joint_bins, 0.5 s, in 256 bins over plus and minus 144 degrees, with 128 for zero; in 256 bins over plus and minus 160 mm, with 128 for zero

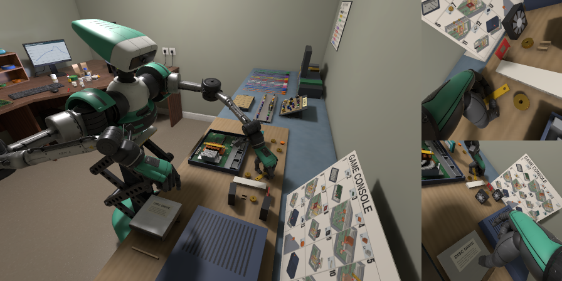R joints 98 105 -77 133 95 -61 5, 400 -323 164, 0 0 -100, 91 42 0, 51, tips 15 2 124, 15 92 125, 6 43 74, -10 40 66, -22 39 59. L joints 95 16 -100 60 79 -42 19, 680 5 5, 1 0 -100, -85 52 0, 4, tips 18 -33 106, 18 -60 107, 6 -44 69, -10 -40 62, -21 -39 56. Torso joints 206. Base. Camera 698 -702 644, -29 78 -55, 94 34 -1

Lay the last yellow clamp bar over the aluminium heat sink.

128 128 128 128 128 128 128 135 128 128 128 128 128 128 128 128 128 128 128 128 128 128 128 129 128 128 128 128 127 128 2 128 127 128 129 128 128 128 127 125 128 128 126 127 127 125 128 128 128 128
